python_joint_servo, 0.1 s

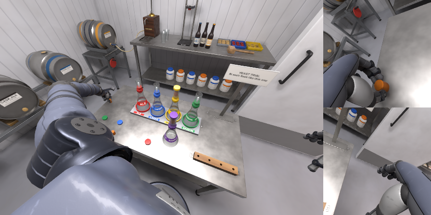R joints 91 64 -78 125 -115 82 -119, 499 -239 342, 0 0 -100, 100 0 0, 96, tips 15 -12 123, 21 106 124, 4 106 125, -13 107 122, -28 104 102. L joints 37 78 -86 41 113 -16 15, 349 822 31, 0 0 -100, -58 -81 0, 19, tips 15 -28 124, 24 -63 125, 6 -62 126, -10 -41 66, -22 -39 60. Torso joints 755. Head 39 48. Camera 111 49 684, 52 42 -75, 63 -78 0
right.servo_j([1.585, 1.118, -1.369, 2.182, -2.006, 1.425, -2.073])
right.gripper.move(0.096)
right.move_thumb(0.015, -0.012, 0.123)
right.move_index(0.021, 0.106, 0.124)
right.move_middle(0.004, 0.106, 0.125)
right.move_ring(-0.013, 0.107, 0.122)
right.move_little(-0.028, 0.104, 0.102)
left.servo_j([0.651, 1.363, -1.509, 0.719, 1.980, -0.276, 0.254])
left.gripper.move(0.019)
left.move_thumb(0.015, -0.028, 0.124)
left.move_index(0.024, -0.063, 0.125)
left.move_middle(0.006, -0.062, 0.126)
left.move_ring(-0.010, -0.041, 0.066)
left.move_little(-0.022, -0.039, 0.060)
torso.move(0.755)
head.move(0.679, 0.846)

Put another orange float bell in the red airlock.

left.servo_j([0.652, 1.364, -1.511, 0.721, 1.978, -0.275, 0.257])
left.gripper.move(0.002)
left.move_thumb(0.016, -0.037, 0.122)
left.move_index(0.023, -0.060, 0.124)
left.move_middle(0.006, -0.059, 0.124)
left.move_ring(-0.010, -0.041, 0.063)
left.move_little(-0.021, -0.039, 0.057)
head.move(0.682, 0.845)
